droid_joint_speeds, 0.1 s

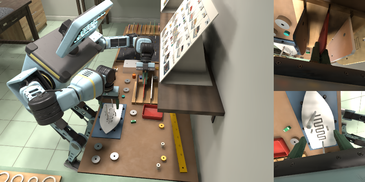R joints 152 33 -101 120 -69 82 155, 420 -108 97, -1 1 -100, -95 -31 1, 76. L joints 103 58 -56 118 95 -74 -17, 505 181 71, 17 -55 -82, 95 30 0, 2. Torso joints 255. Base. Camera 865 -768 862, -31 70 -65, 92 39 -1

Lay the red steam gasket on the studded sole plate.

[0.02, 0.20, 0.16, 0.19, -0.11, -0.16, -0.24, 0.31, 0.15, -0.02, 0.08, 0.00, 0.12, -0.16, 0.08, 1.00, 0.000, 0.000, 0.000, 0.00]
